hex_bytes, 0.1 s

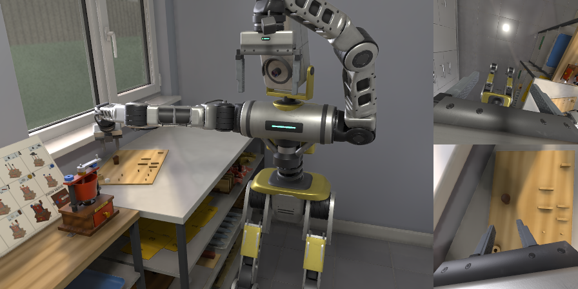R -480 503 1428, -12 90 43, 97 0 26, 45. L 109 139 766, 0 100 0, -93 0 36, 110. Base. Camera 624, -1 33 94, 100 3 0

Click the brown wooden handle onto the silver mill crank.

8AB82D8C982C81679E962800800800800800800000800800800
